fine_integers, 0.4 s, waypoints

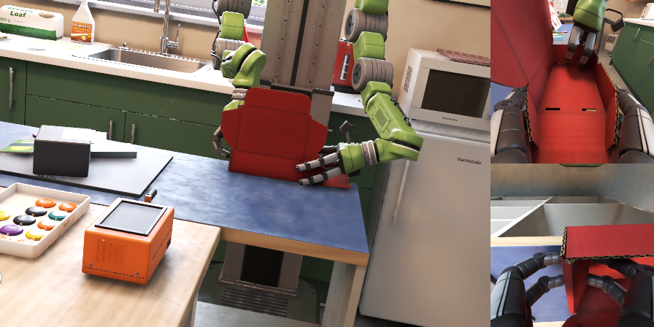R 449 -97 14, 31 3 -95, -3 100 3, 36, tips 18 -19 131, 18 33 132, -18 28 131, -18 -18 131. L 444 77 26, 3 -92 -38, -100 -3 -1, 115, tips 19 64 149, 18 -67 148, -18 -67 149, -18 64 150. Base. Camera 1889 55 452, -95 -8 -29, -13 98 14
44904,-9706,1412,-340,28260,449,3579,1844,-1862,13062,1842,3318,13163,-1842,2769,13139,-1842,-1846,13093,44395,7674,2599,15133,-14831,10254,11547,1889,6429,14924,1842,-6718,14845,-1842,-6706,14903,-1842,6390,14959,0,0,0

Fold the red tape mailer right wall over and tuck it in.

44872,-9927,1414,-267,28248,1026,3343,1844,-1909,12863,1842,2624,12964,-1842,2107,12845,-1842,-1247,12793,44376,7653,2533,15136,-14792,10163,10035,1789,5629,15024,1842,-5415,15174,-1742,-3706,15304,-1742,3590,15260,11,4,0
